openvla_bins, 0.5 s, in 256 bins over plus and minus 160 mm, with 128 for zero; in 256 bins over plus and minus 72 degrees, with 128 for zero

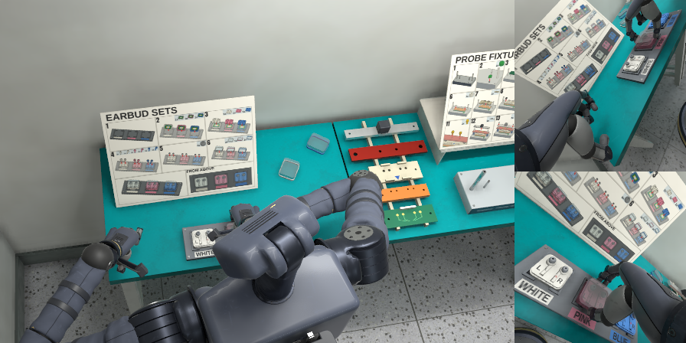R -53 165 1783, -7 52 85, -19 -84 50, 46, tips 15 15 124, 24 76 125, 6 76 125, -10 43 56, -22 41 51. L -336 222 1682, -7 51 86, -33 80 -50, 32, tips 16 -14 108, 16 -79 109, 6 -43 74, -10 -40 66, -21 -39 60. Base. Camera 1659, 7 -51 -86

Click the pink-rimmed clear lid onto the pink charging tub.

130 122 119 128 128 128 165 127 108 130 129 142 129 128 142 130 128 128 130 128 127 129 128 128 128 128 128 128 84 128 128 128 128 128 128 128 128 128 128 128 128 128 128 128 128 128 128
